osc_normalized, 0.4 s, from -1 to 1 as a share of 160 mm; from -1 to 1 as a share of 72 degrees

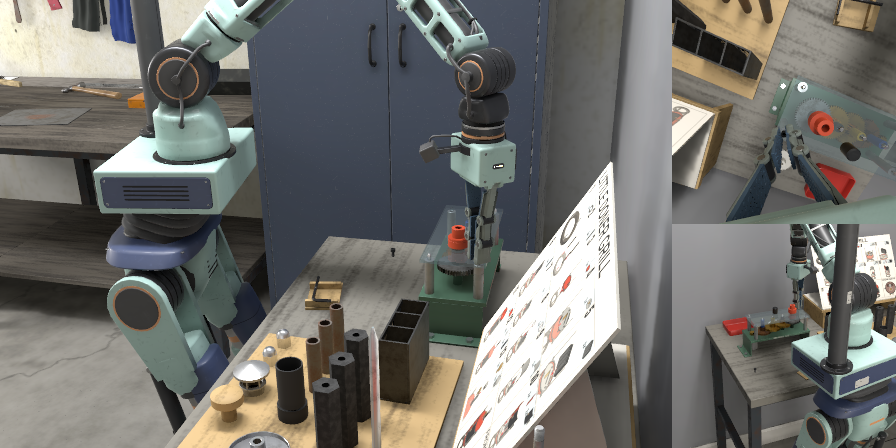R 535 -162 156, -1 0 -100, -46 89 0, 8. Base. Camera 490 -1288 672, -15 91 -38, 99 14 -5

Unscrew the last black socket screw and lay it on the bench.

[0.003, 0.002, 0.001, 0.006, 0.000, 0.642, 1.00, 0.000, 0.000, 0.000]
